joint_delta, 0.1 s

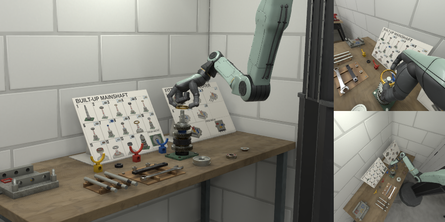R joints 80 14 96 46 -101 -32, 330 -407 1039, 20 41 -89, 90 -44 0, 33, tips 22 20 133, 21 92 133, 8 54 76, -13 52 67. Torso joints 823. Base. Camera 667 1478 1362, -14 -97 -17, -99 14 0

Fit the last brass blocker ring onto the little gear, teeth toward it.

R499501494498504496485t500512497i502488497m500499501r500500500 B500500500
